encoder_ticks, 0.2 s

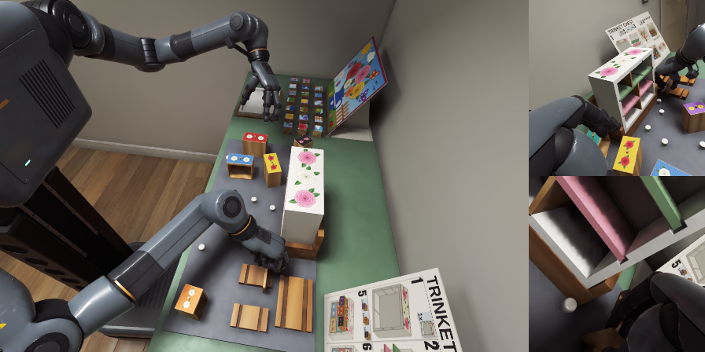R joints 24 25 -54 95 -6 -83 60, 556 -108 63, -2 -26 -96, 100 -9 0, 19, tips 17 29 123, 25 65 124, 6 65 125, -13 40 66. L joints 10 52 5 106 91 -86 -13, 502 304 239, -27 -32 -91, -75 66 0, 96, tips 17 11 122, 28 -100 125, 6 -106 125, -13 -40 67. Torso joints 747. Base. Camera 547 -357 719, -1 64 -77, 100 4 2
2324,2334,1434,3126,1985,1105,2735,19,17,29,123,25,65,124,6,65,125,-13,40,66,2160,2642,2106,3257,3086,1069,1901,96,17,11,122,28,-100,125,6,-106,125,-13,-40,67,747,0,0,2048

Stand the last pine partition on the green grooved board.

2323,2333,1432,3123,1983,1109,2738,19,17,29,123,25,65,124,6,64,125,-13,40,67,2160,2642,2106,3257,3086,1069,1901,96,17,11,122,29,-104,124,6,-106,125,-13,-40,67,747,0,0,2048
